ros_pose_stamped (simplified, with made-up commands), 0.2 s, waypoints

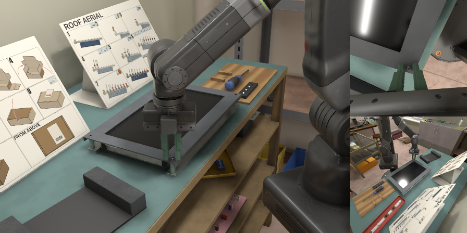R 199 354 59, 0 0 -100, -43 -90 0, 15. Base. Camera -507 599 549, 83 -30 -47, -36 -93 -4
pose: {position: {x: 0.1990, y: 0.3537, z: 0.0593}, orientation: {x: -0.975, y: 0.222, z: 0.001, w: 0.000}}
gripper: {position: 0.0151}
base: {forward: 0.0000, left: 0.0000, turn_left: 0.000}

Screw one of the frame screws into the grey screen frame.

pose: {position: {x: 0.1990, y: 0.3534, z: 0.0588}, orientation: {x: -0.979, y: -0.203, z: 0.001, w: -0.001}}
base: {forward: -0.0001, left: -0.0001, turn_left: 0.000}
